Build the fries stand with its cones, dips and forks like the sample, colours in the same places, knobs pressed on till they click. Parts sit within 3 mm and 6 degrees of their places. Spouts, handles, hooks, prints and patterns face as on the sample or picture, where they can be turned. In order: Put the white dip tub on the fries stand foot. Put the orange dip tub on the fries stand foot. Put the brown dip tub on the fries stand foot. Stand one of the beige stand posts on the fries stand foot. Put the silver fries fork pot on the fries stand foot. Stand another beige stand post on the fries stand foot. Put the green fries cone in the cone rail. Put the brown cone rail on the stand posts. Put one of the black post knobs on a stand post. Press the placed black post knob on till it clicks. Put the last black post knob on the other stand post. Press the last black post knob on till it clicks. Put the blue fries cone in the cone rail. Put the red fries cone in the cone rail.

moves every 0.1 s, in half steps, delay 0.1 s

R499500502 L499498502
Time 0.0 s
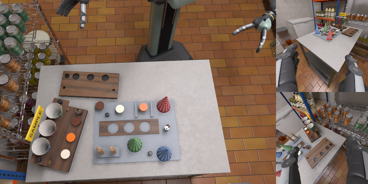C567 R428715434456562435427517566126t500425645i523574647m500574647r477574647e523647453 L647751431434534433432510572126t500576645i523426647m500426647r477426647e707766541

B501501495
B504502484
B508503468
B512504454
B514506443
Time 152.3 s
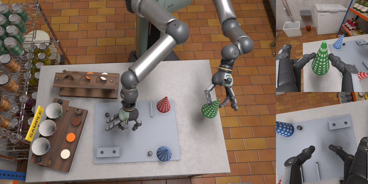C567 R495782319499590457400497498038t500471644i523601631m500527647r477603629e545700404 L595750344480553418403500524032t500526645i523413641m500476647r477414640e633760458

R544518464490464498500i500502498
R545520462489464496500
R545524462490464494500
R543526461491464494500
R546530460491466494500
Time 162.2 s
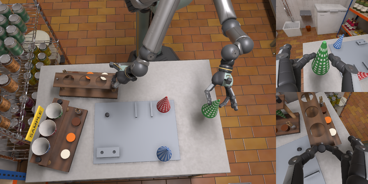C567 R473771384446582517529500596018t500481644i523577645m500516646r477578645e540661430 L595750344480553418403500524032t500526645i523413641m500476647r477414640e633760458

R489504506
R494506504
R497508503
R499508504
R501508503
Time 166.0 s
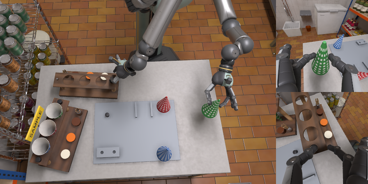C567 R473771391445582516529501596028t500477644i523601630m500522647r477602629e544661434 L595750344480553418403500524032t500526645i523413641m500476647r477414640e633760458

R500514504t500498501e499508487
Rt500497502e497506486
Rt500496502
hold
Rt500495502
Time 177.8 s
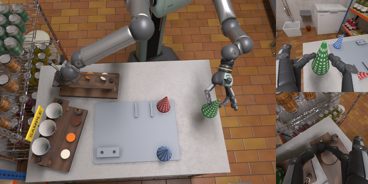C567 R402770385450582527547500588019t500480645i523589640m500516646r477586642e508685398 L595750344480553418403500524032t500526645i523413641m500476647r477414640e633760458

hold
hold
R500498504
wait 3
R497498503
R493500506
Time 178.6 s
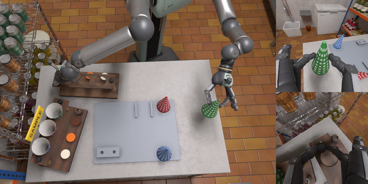C567 R402770386449582528548500588019t500480645i523589640m500516646r477586642e508685398 L595750344480553418403500524032t500526645i523413641m500476647r477414640e633760458

R486502509
R481502510
R481502510
R486504509
R491506507
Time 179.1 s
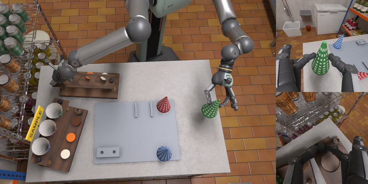C567 R398771387449582528548500588019t500480645i523589640m500516646r477586642e504686397 L595750344480553418403500524032t500526645i523413641m500476647r477414640e633760458

R496506505
R499506504
R500508504
R501508503
R501508503
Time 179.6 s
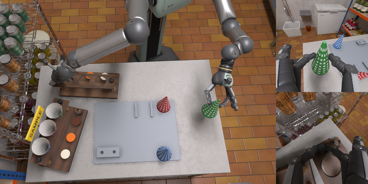C567 R397774388449582528548500588019t500480645i523589640m500516646r477586642e503688396 L595750344480553418403500524032t500526645i523413641m500476647r477414640e633760458

R501506503
R500502504
R500500504
hold
hold
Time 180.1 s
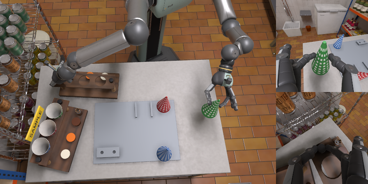C567 R397775388449582528548500588019t500480645i523589640m500516646r477586642e503688396 L595750344480553418403500524032t500526645i523413641m500476647r477414640e633760458

hold
Rt500503499m500496499r500502499
Rt500501500m500499500r500501500
Rt500499500m500501500
Rt500499500
Rt500499500m500501500r500499500
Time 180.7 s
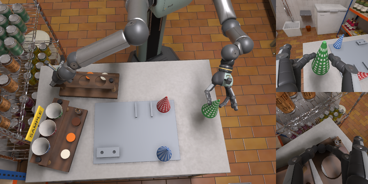C567 R397775388449582528548500588022t500479645i523589640m500518647r477586642e503688396 L595750344480553418403500524032t500526645i523413641m500476647r477414640e633760458

Rt500498500m500502500r500500501
Rt500496500i500502499m500504500
hold
Rt500498500i500506495m500503500r500508495
Ri500507494r500513490
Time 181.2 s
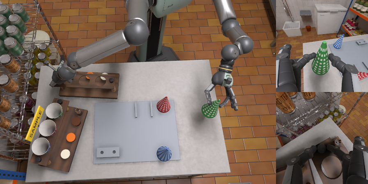C567 R397775388449582528548500588029t500475645i523591638m500522647r477586642e503688396 L595750344480553418403500524032t500526645i523413641m500476647r477414640e633760458

R501494503i500508493r500511492
R501490503i500508494
R501482503i500506495r500511491
R500476504
R503472508i500501499r500508493
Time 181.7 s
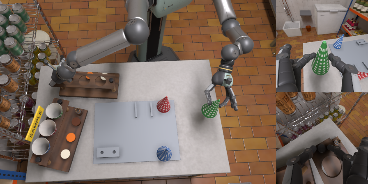C567 R397772388449582528548500588030t500475645i523600631m500523647r477599632e503687397 L595750344480553418403500524032t500526645i523413641m500476647r477414640e633760458

R508476514r500503497
R514484520i500503498
R516494526i500504497
R515502523i500502498e511494504
R509508516
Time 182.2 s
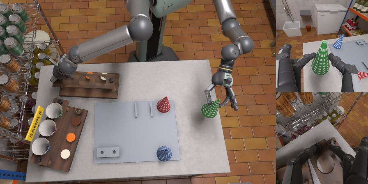C567 R400769392449582527547500588030t500475645i523602630m500523647r477602629e507684398 L595750344480553418403500524032t500526645i523413641m500476647r477414640e633760458

R505512510i500501499
R502514507
R501512503
R503514503
R501516503
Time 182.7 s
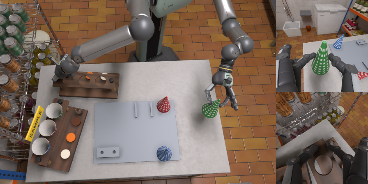C567 R401771393448581527547501588029t500476645i523601630m500523647r477602629e508685398 L596749344480553418403500524032t500526645i523413641m500476647r477414640e633760458

hold
hold
R502514505
R502518505t500497501
R502522505
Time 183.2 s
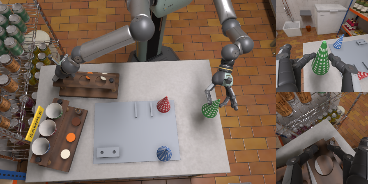C567 R400772394448581527548502588027t500478644i523601630m500523647r477602629e508685398 L595750344480553418403500524032t500526645i523413641m500476647r477414640e633760458

R503528508t500496502
R503532508t500495502
R505538509t500495503
R503540508t500495503
R503542508t500495503
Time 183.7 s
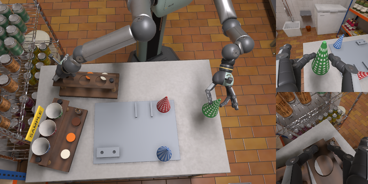C567 R401772394446580525548504588029t500476644i523601630m500523647r477602629e509686398 L596749345480553418403500524032t500526645i523413641m500476647r477414640e633760458

R502542505506500490500
Rt500496503
R500538504
R500534504t500496504
R499526504
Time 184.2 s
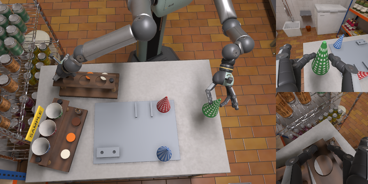C567 R401772394446581525548505588030t500475644i523601630m500523647r477602629e509686398 L596750345480553418403500524032t500526645i523413641m500476647r477414640e633760458

R499518502
R499512502
R499508502
R499506504
Rt500497501
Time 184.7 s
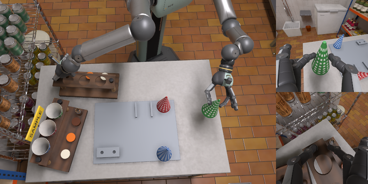C567 R401771394448582526548502588031t500474647i523601630m500523647r477602629e508685398 L595750344480553418403500524032t500526645i523413641m500476647r477414640e633760458

hold
R501506503t500498500
R501504503t500499500
R500500504
R500492504t500499500
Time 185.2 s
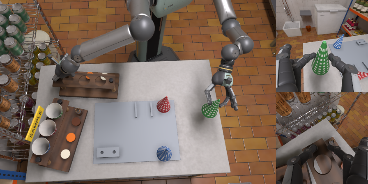C567 R401771394449582527548501588031t500474646i523601630m500523647r477602629e508685398 L595750344480553418403500524032t500526645i523413641m500476647r477414640e633760458

R500486504t500500499
R501484503t500501499
R501488503t500502499
hold
hold
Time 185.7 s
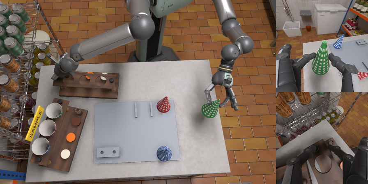C567 R401769394450582527548500588030t500475645i523601630m500523647r477602629e508683399 L595749344480553418403500524032t500526645i523413641m500476647r477414640e633760458

R501498503
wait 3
R501488503 L498486506498498506500
R503476503t500499500m500501500 L494474510497496512500e484508498
R510450502498496495500t500496500m500505500 L485462516496494520500
R520428499497492490500t500492500m500508500 L479454520494492528500
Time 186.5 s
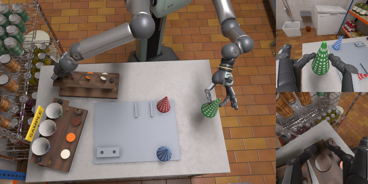C567 R401765394450582527547500588031t500475645i523601630m500523647r477602629e509680401 L594746345478551417403494522032t500526645i523413641m500476647r477414640e630761458

R536412497497488486500t500490500m500511500 L478450524491490533500
R550406494494482483500t500488500m500512500e519430557 L475458525491490535500
R565408489492480477500t500488500m500512500 L473462526491490535500
R574418486492478476500t500487500m500512500 L473466526492490536500
R579430484493476474500t500487500m500512500 L473472526493490534500
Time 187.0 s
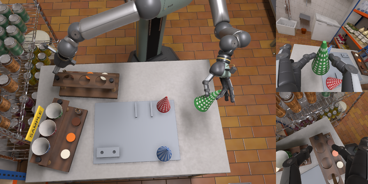C567 R414742391461591515533498594060t500461646i523602630m500538647r477602629e515662416 L587735350472537411407466515032t500526645i523413641m500476647r477414640e623770460

R585440481492476471500t500487499m500512499 L472476523491490535500
R586448482492474471500t500487499m500512499 L472478523491490535500e463544524
R586454482492474471500m500509500 L473478526492490536500
R586462482490474470500 L472478528492490536500
R585468481490476470500 L470482527491490535500
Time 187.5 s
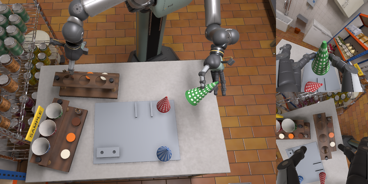C567 R437728384483599501510500600093t500445645i523602630m500555647r477602629e514649434 L580728356471521407423437510032t500526645i523413641m500476647r477414640e613781466

R585470481492476471500 L471482525491490535500
R585474480492474471500 L471484525491490533500
R588476478490474470500e460488521 L468484526491488535500
R585480481490474470500e463496507 L468486528491488535500e490526526
R589484481491474469500e455494510 L466488527491490535500
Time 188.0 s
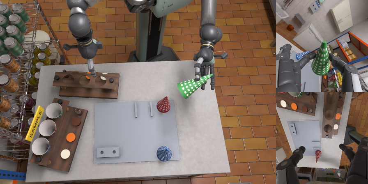C567 R461720378510599492487509599096t500443645i523602630m500556647r477602629e506644444 L571724363475505403446417509032t500526645i523413641m500476647r477414640e609789474

R592486478491474469500e447494514 L465488529492490536500e499510513
R592486478492476471500e448496512 L462490532492488536500e504504506
R597488478492476471500e447500509 L460494536491488535500e500500500
R599492477490474470500e453504499 L458504535491488533500e493496495
R602496475490476470500 L459510533494490532500e494492489
